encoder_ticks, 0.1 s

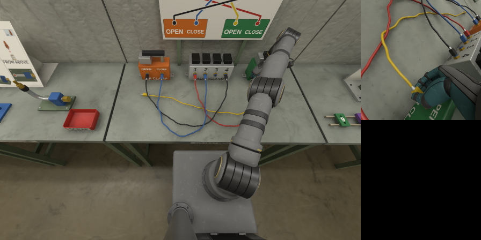R joints 21 65 -23 34 30 87 -126, 550 -261 54, 5 -47 -88, 0 88 -47, 9, tips 14 30 103, 18 51 104, 4 51 104. Torso joints 504. Base. Head 0 62. Camera 4 158 617, 47 0 -88, 0 -100 0
2287,2782,1781,2433,2388,3039,614,9,14,30,103,18,51,104,4,51,104,504,0,0,2048,2048,2754

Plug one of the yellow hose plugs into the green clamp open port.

2298,2810,1784,2379,2390,3059,627,0,16,61,86,17,31,95,4,42,100,504,0,0,2048,2048,2753
